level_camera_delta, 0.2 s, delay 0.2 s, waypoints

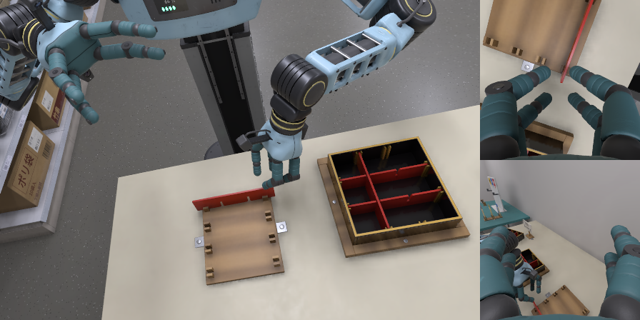R -209 264 343, 83 7 -55, -55 -2 -84, 112, tips 19 -66 131, 19 66 131, -19 66 131, -19 -66 131. L -46 582 362, -31 94 -16, -44 0 90, 20, tips 19 18 131, 19 -18 131, -19 -18 131, -19 18 131. Camera 687, -15 81 57, 98 18 0

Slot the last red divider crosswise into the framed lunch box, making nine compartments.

R501500500500500500500 L446521497501537496501t500500500i500500500m500500500r500500500
